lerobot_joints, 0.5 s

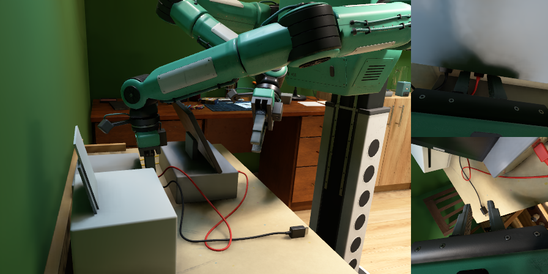R joints 97 4 -119 119 -151 62 14, 469 135 138, 57 45 -69, -54 -43 -72, 28. L joints 85 3 -112 59 -80 73 37, 668 -12 40, -9 4 -100, -31 -95 -1, 29. Torso joints 683. Camera 988 694 372, -53 -80 -28, -84 55 4
{"right_j1.pos": 96.9, "right_j2.pos": 3.9, "right_j3.pos": -119.1, "right_j4.pos": 119.2, "right_j5.pos": -151.4, "right_j6.pos": 62.2, "right_j7.pos": 13.6, "right_grip.pos": 25, "left_j1.pos": 85.2, "left_j2.pos": 3.1, "left_j3.pos": -111.6, "left_j4.pos": 58.8, "left_j5.pos": -79.8, "left_j6.pos": 73.4, "left_j7.pos": 36.6, "left_grip.pos": 26, "t1.pos": 682.7}

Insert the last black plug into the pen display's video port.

{"right_j1.pos": 98.0, "right_j2.pos": -1.0, "right_j3.pos": -118.5, "right_j4.pos": 118.3, "right_j5.pos": -142.3, "right_j6.pos": 69.4, "right_j7.pos": 14.0, "right_grip.pos": 34, "left_j1.pos": 88.2, "left_j2.pos": 4.5, "left_j3.pos": -111.6, "left_j4.pos": 61.4, "left_j5.pos": -78.0, "left_j6.pos": 74.6, "left_j7.pos": 36.9, "left_grip.pos": 26, "t1.pos": 690.6}
